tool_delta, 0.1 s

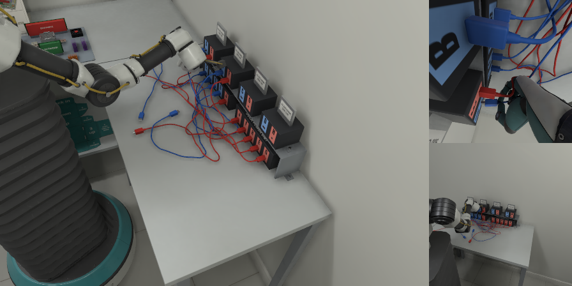R -36 707 1094, 3 1 100, -20 98 0, 0, tips 15 38 105, 20 52 108, 7 45 63, -10 43 56, -22 42 51. Base. Camera 825, 4 75 66, 100 -6 0

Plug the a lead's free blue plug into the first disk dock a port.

R502497502500500499501t503509496i501489494m500499500r500500500l500500500 B500500500
